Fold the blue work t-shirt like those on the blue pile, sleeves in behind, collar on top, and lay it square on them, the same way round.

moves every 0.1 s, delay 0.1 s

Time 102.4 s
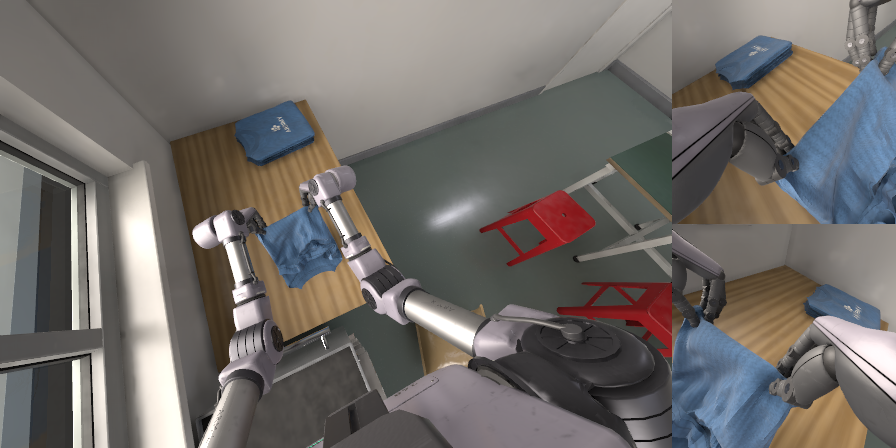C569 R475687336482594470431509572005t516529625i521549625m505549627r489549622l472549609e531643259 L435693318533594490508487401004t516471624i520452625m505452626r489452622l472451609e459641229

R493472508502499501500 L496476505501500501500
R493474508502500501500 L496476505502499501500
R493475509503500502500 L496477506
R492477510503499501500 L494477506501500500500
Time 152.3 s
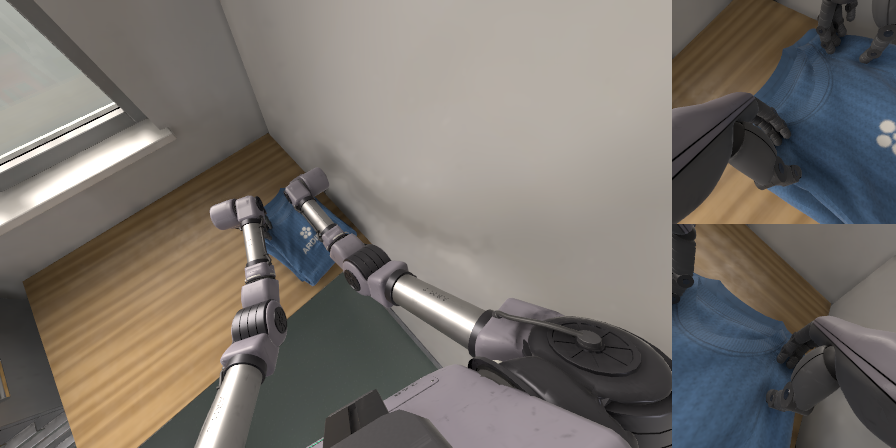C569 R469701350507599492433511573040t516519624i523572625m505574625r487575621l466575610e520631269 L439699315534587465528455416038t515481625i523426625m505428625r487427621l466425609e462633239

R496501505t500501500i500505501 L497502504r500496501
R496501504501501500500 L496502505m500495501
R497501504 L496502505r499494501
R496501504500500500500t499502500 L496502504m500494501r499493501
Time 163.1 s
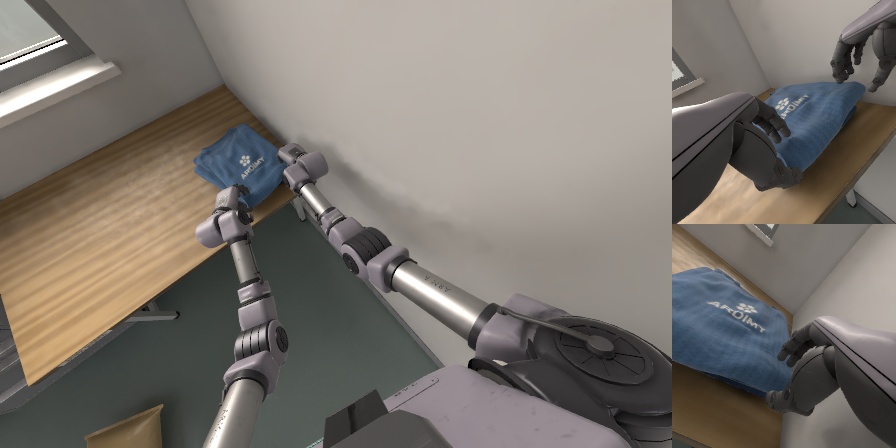C569 R456681374480595523439469573044t515517624i523576625m505577625r487577621l466577610e519625277 L423681338515592536532530410044t515483625i523424625m505424625r487424622l466423609e462642229

R498508501 L502506501500499500500
R498508501 L502507501
R498508502 L502508501
R499507501500499500500 L501506501
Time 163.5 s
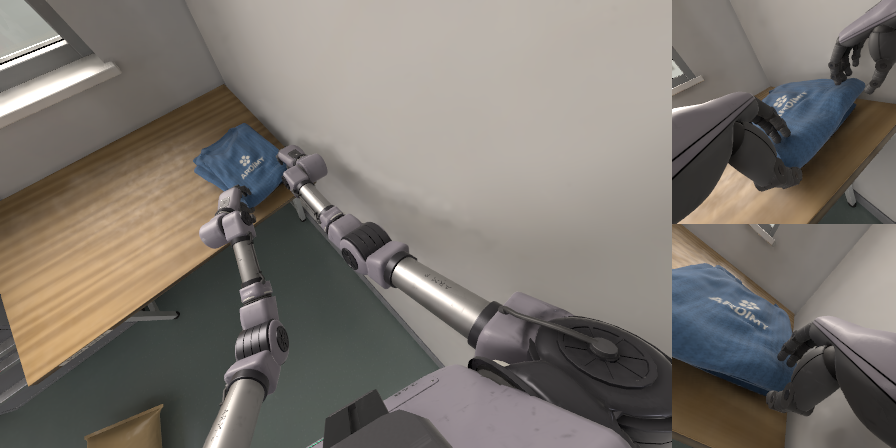C569 R455684375480595523439469573044t515517624i523576625m505577625r487577621l466577610e518622279 L424684339514592537533530411044t515483625i523424625m505424625r487423622l466423609e462641229

R499504501 L501504501500499501500
R500503500
R500501500 L501501500500500500500
hold
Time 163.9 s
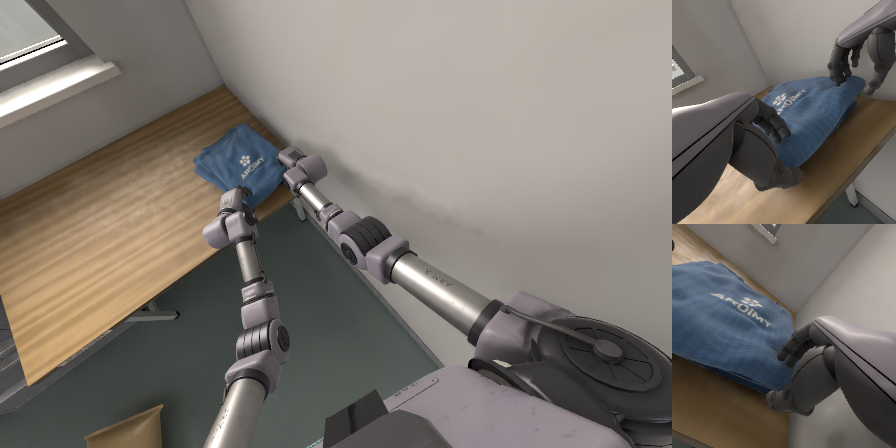C569 R455686375479595523438469572044t515517624i523576625m505577625r487577621l466577610e518620281 L424685339513592537534531411044t515483625i523424625m505424625r487423622l466423609e463641229

hold
hold
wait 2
R499500501 L499500501
hold
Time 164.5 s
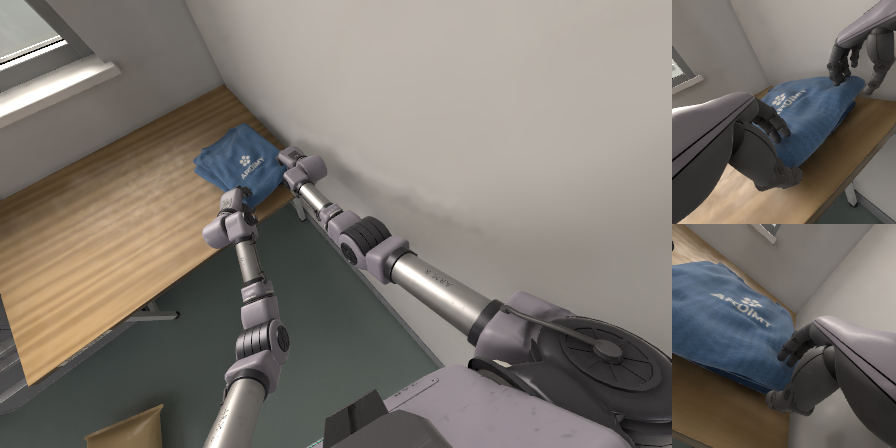C569 R455686375479595523438469572044t515517624i523576625m505577625r487577621l466577610e518620281 L424686339514592537533531411044t515483625i523424625m505424625r487423622l466423609e463641229

hold
hold
hold
R500501500 L500501500
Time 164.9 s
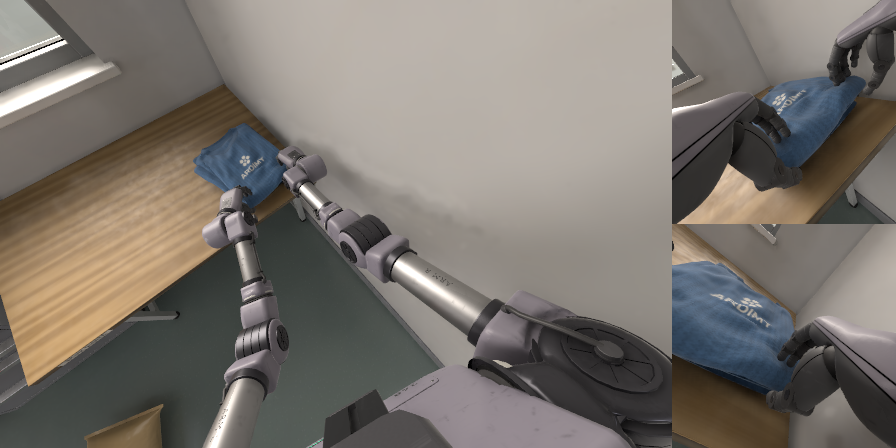C569 R455686375480595523438469572044t515517624i523576625m505577625r487577621l466577610e518619282 L424685339514592537533531411044t515483625i523424625m505424625r487423622l466423609e462641229

hold
R500502501 L501502501
R500503501
hold
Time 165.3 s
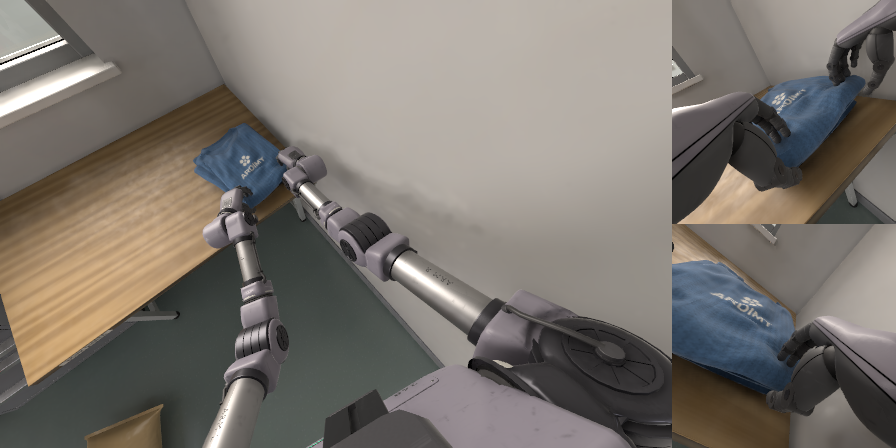C569 R455686375480595523438469572044t515517624i523576625m505577625r487577621l466577610e517618283 L424686340514592537533530411044t515483625i523424625m505424625r487423622l466423609e462641229

R499502500 L500500500
R499503500 L500501500
L500502501
R500502501
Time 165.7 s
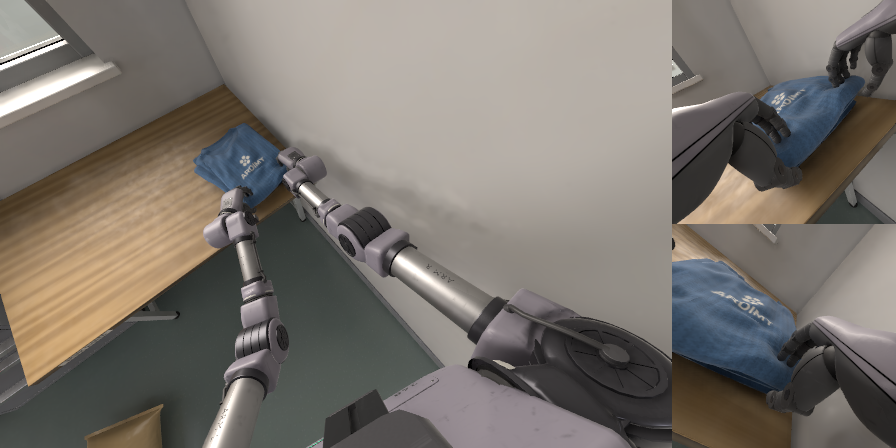C569 R454687376479595523438469572044t515517624i523576625m505577625r487577621l466577610e517615285 L424686340514592537533531411044t515483625i523424625m505424625r487423622l466423609e462641229

L500502500
R500501500
L500501500
L500501500
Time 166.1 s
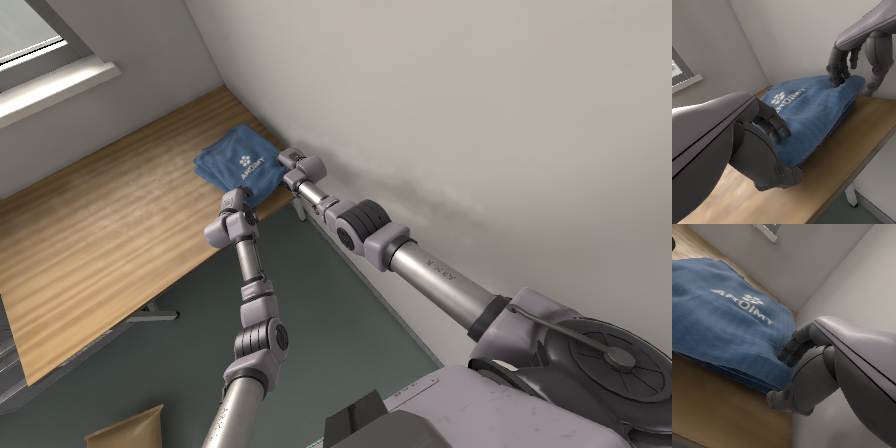C569 R455688376479595523438469572044t515517624i523576625m505577625r487577621l466577610e516611287 L424687340514592537533531411044t515483625i523424625m505424625r487423622l466423609e462641230

Rm500499500
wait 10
L501501500
R501501499
hold
L500501500
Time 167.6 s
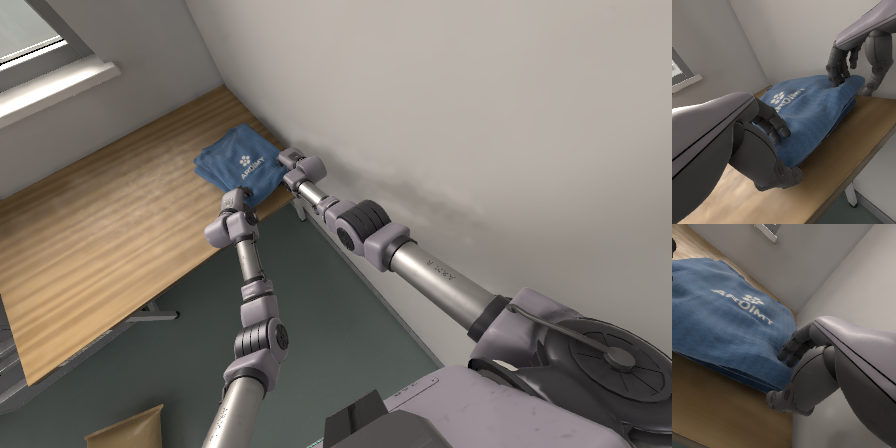C569 R455688376479595523438469572044t515517624i523576625m505576625r487577621l466577610e516612287 L424687340514592537533531411044t515483625i523424625m505424625r487423622l466423609e462641230

hold
hold
Re496481510
Re496481511
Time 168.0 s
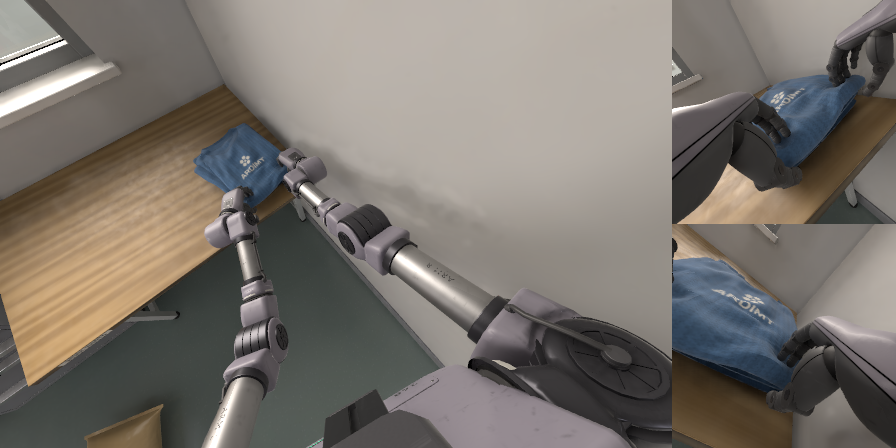C569 R455688376479595523438469572044t515517624i523576625m505576625r487577621l466577610e516614286 L424687340514592537533531411044t515483625i523424625m505424625r487423622l466423609e462641230

hold
hold
hold
hold
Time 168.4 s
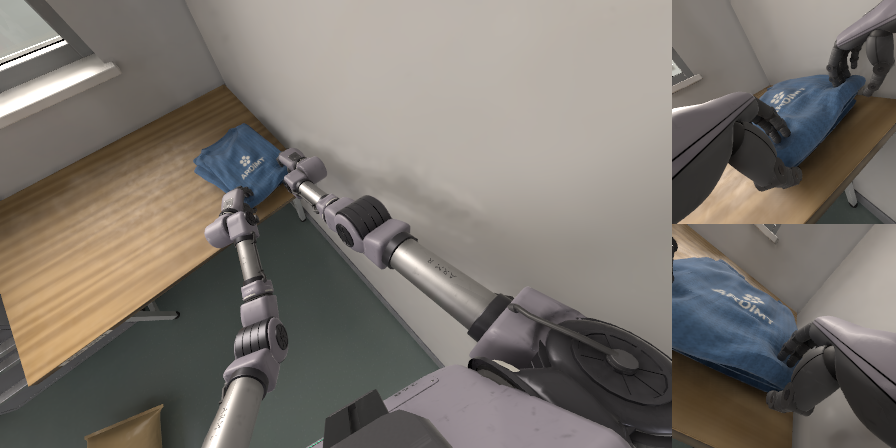C569 R455688375479595523438469572044t515517624i523576625m505576625r487577621l466577610e515609288 L424688340514592537533531411044t515483625i523424625m505424625r487423622l466423609e462641230

hold
hold
Re500499500
R500501500 B501500500
L501500499
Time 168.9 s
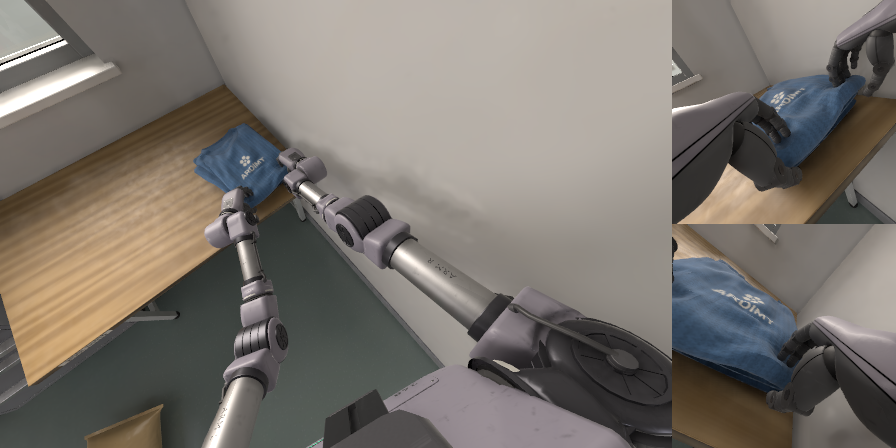C569 R455688375479595523438469572044t515517624i523576625m505576625r487577621l466577610e515609288 L424688340514592537533531411044t515483625i523424625m505424625r487423622l466423609e462641230

hold
hold
Rm500501500e498494503 B501500500
R500501499 L501501499
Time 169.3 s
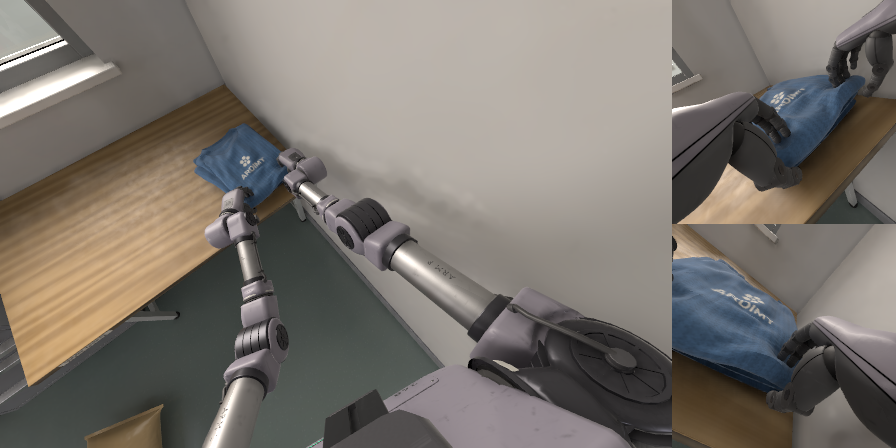C569 R455688375479595523438469572044t515517624i523576625m505576625r487577621l466577610e516610287 L424687340514592537533531411044t515483625i523424625m505424625r487423622l466423609e462641230

hold
R501500499 Lr500501501 B501500500
hold
L500500500
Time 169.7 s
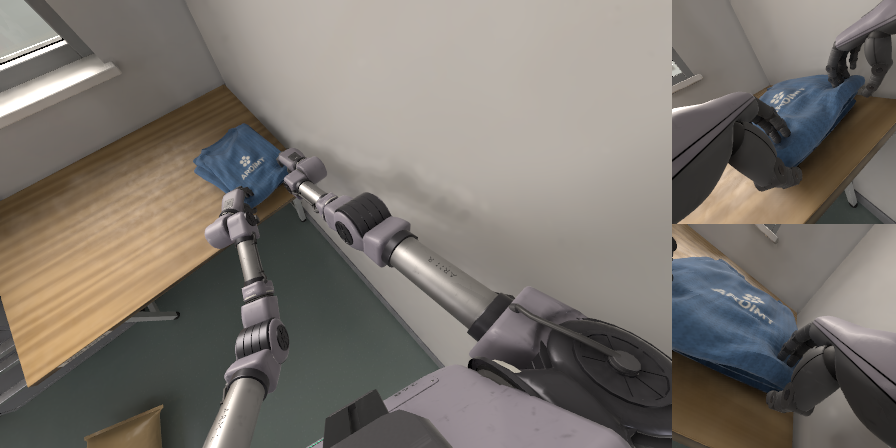C569 R455688375479595523438469572045t515517624i523576625m505577625r487577621l466577610e515607289 L424687340514592537533531411044t515483625i523424625m505424625r487423622l466423609e462641230

Rm500499500 L501500499r500501500
Ri500500501 B501501500
Lr500501499
hold
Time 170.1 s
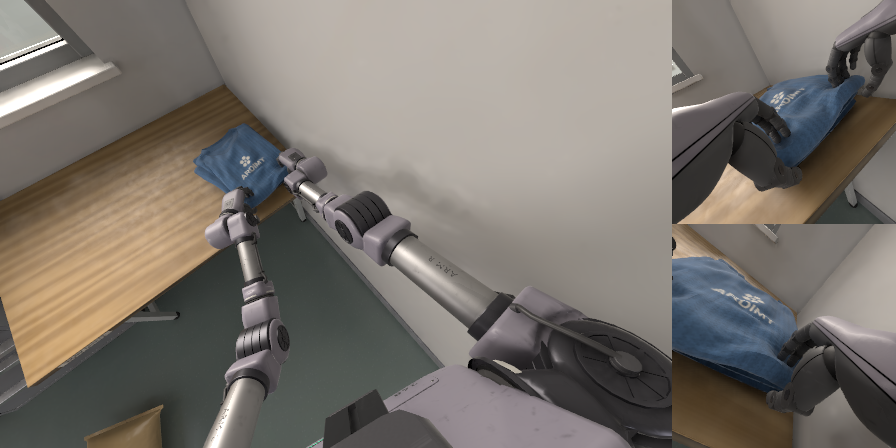C569 R455688375479595523438469572045t515517624i523576625m505577625r487577621l466577610e515606289 L425687339514592537533531411044t515483625i523424625m505424625r487424622l466423609e463641229

Lr500500499
R501501499
Ri500500499
hold
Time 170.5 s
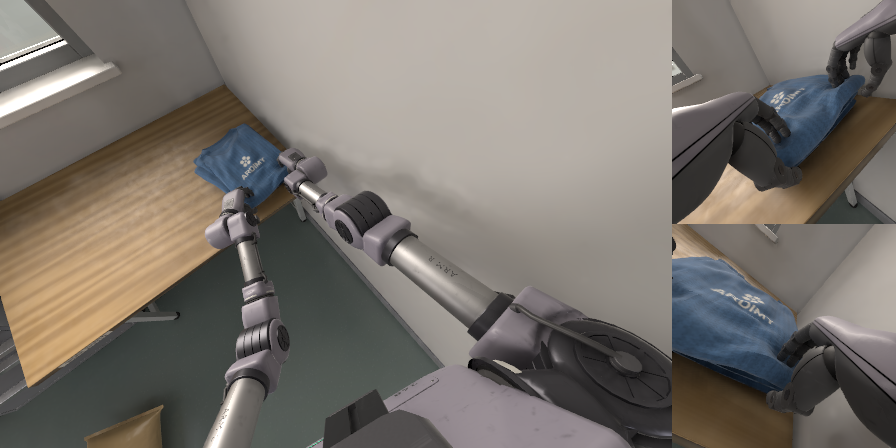C569 R455688375479595523438469572044t515517624i523576626m505576625r487577621l466577610e515606289 L425687339514592537533531411044t515483625i523424625m505424625r487424621l466423609e463641229

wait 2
R500500500
Lr500500501
R498498501
R497496502
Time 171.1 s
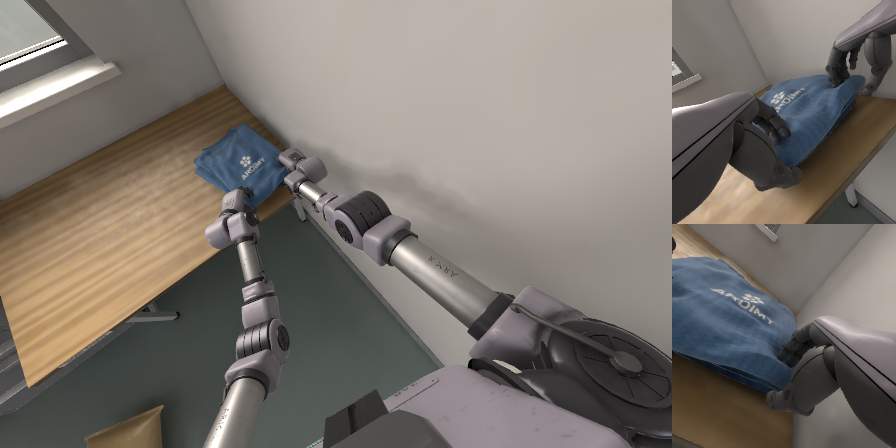C569 R455688375480595523438469572044t515517624i523576625m505576625r487577621l466577610e515606289 L425687339514592537533531411044t515483625i523424625m505424625r487424622l466423609e463641229

R496494502e502515492
R496491502
R498489501 Lr500499499
R500487500
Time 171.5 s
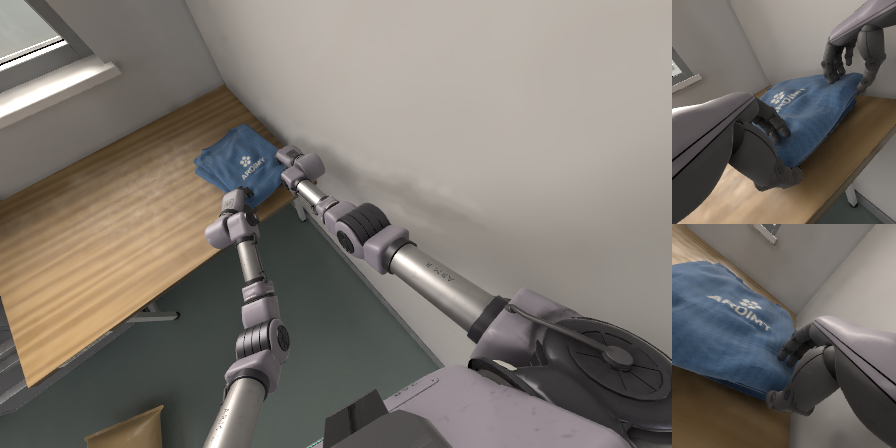C569 R453685376480595523438469572044t515517624i523576625m505576625r487577621l466577610e516613286 L425687339514592537533531411044t515483625i523424625m505424625r487424622l466423609e463641229

R502486498
R503487496
R504488495
R504491496
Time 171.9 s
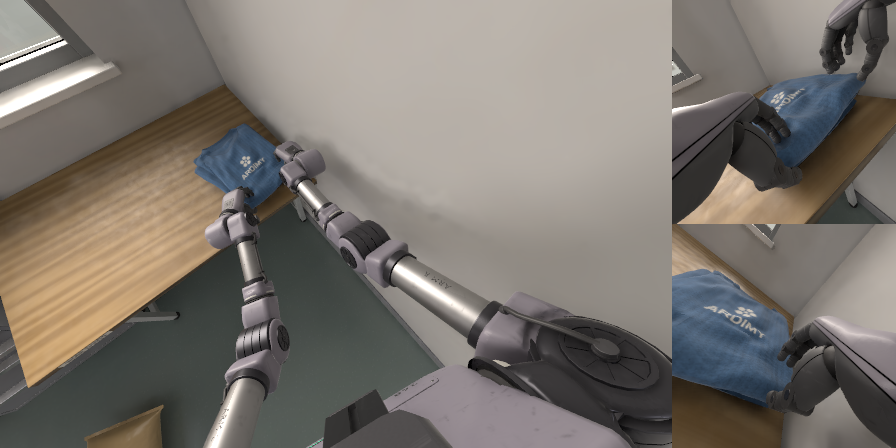C569 R454679375480595523438469572044t515517624i523576625m505576625r487577621l466577610e518621280 L425687339514592537533531411044t515483625i523424625m505424625r487423621l466423609e463641229

R503494498 Lr500501501
R501497499
hold
hold
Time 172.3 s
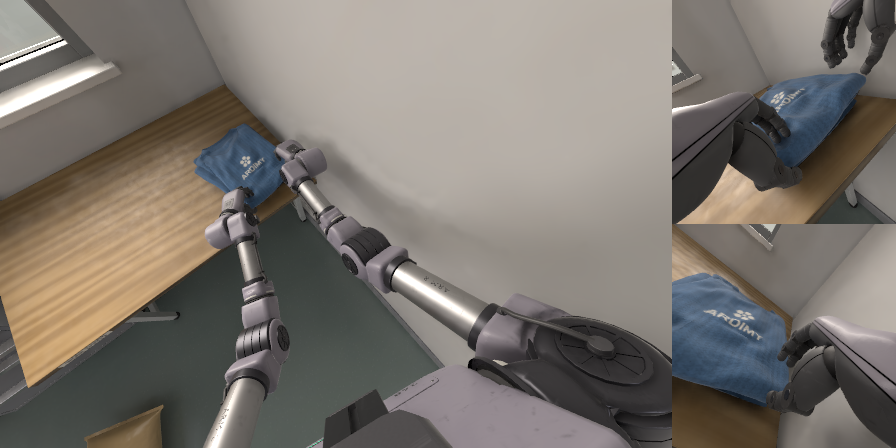C569 R455677374479595523438469572044t515517624i523576625m505576625r487577621l466577610e518625277 L425687339514592537533531411044t515483625i523424625m505424625r487424622l466423609e463641229

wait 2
R500502500 L500499500
R500507500e500507500 Le501507500
R500512500e500513500 Lr500500499e502513500
R500515500e500517499 Le503517500
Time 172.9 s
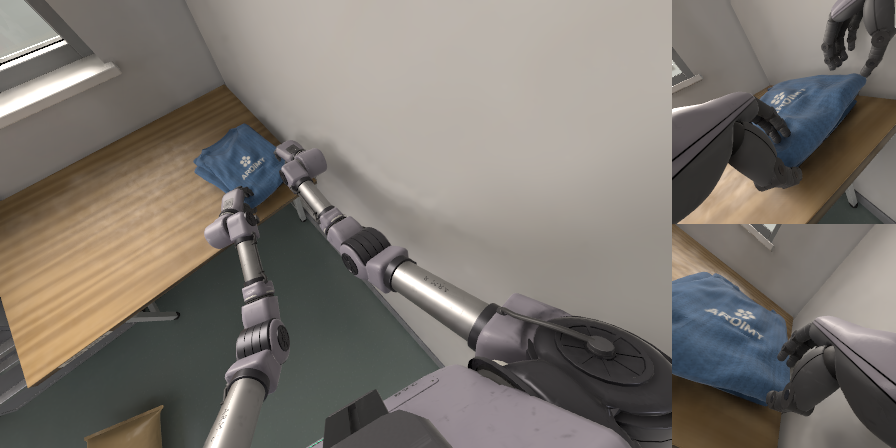C568 R455677374479595523438469572044t515517624i523576625m505576625r487577621l466577610e518625277 L424686340514592537533531411044t515483625i523424625m505424625r487424622l466423609e463641229

R500515500e500516500 Le503516500
R500514500e500515500 L500501500e502515501
R500511500e500512500 Le501511501
R500507500e500507500
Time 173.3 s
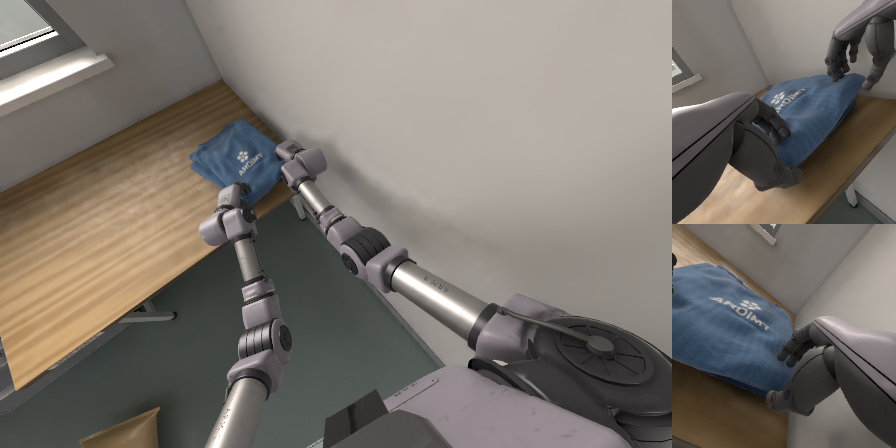C569 R455677374479595523438469572044t515517624i523576625m505576625r487577621l466577610e518625277 L425679339514592537534531411044t515483625i523424625m505424625r487423621l466423609e464641229

hold
Lr500500501
hold
hold
hold
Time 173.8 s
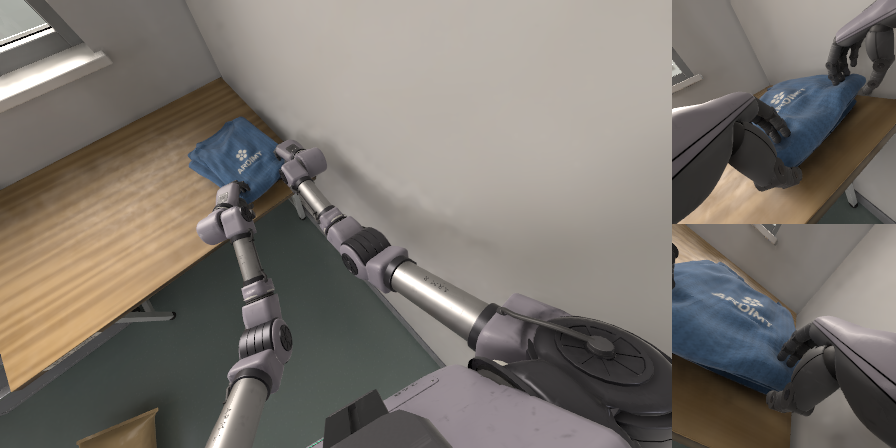C569 R455677374479595523438469572044t515517624i523576625m505576625r487577621l466577610e518625277 L425677339514592537533531411044t515483625i523424625m505424625r487423622l466423609e464641229

hold
R500502500 L500502500
R500504500 L500503500
R500506501
R499506501 L500503500
R499506500 Lr500500499
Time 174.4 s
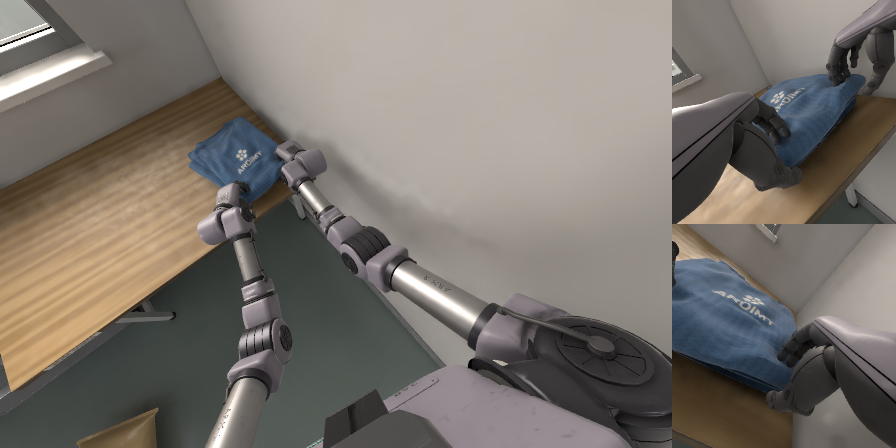C569 R455678375479595523438469572044t515517624i523576625m505576625r487577621l466577610e518624278 L425678340514592537533531411044t515483625i523424625m505424625r487423622l466423609e464641229

R500505500 L500503500
hold
hold
Ri500501501m500501501 Lm500500501r500500501
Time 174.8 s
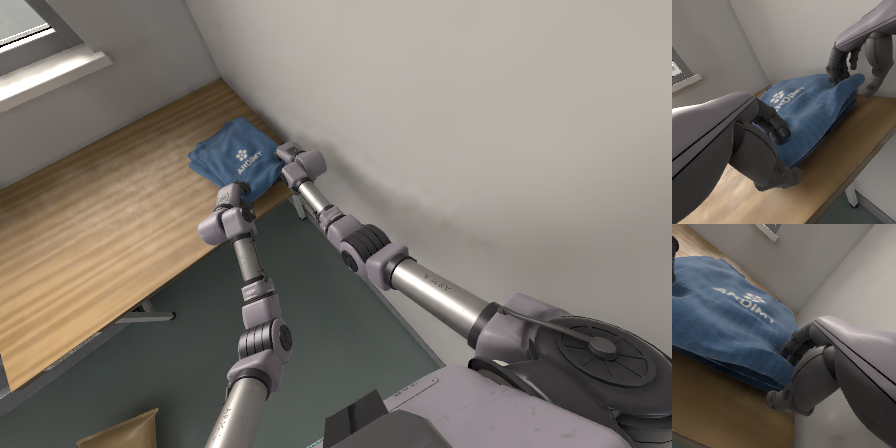C569 R455679375479595524438468572044t515517624i523576625m505576625r487577621l466577610e518623278 L424678340513592537533531411044t515483625i523424625m505424625r487424621l466423609e464641229

R501502499
hold
Lm500499500
Lr500499501
Ri500501500m500501500
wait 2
R500502499t500503500i500496500m500498500r500498500l500499500 Lt500497500i500503500m500503500r500503500l501503500
Rt500505500i499494500m500496500r500495500l501497500 Lt500494500i500505500m500505500r500505500l501505500
Rm500496500 L500502500m500505500r500505500l501505500
